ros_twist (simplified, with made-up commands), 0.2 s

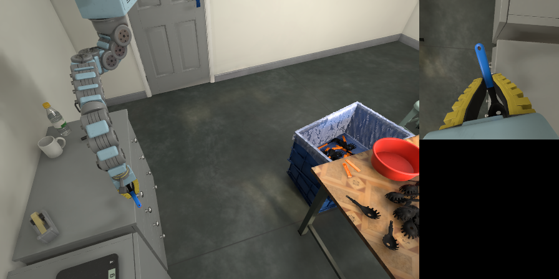R 764 150 900, 6 4 -100, 63 -78 0, 11. Base. Camera 1253 554 1741, -68 -8 -72, -5 100 -7

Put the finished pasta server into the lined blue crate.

twist: {linear: {x: 0.000, y: 0.000, z: 0.000}, angular: {x: 0.00, y: 0.00, z: 0.00}}
gripper: {position: 0.006}
cmd_vel: {linear: {x: -0.080, y: 0.227}, angular: {z: 0.24}}
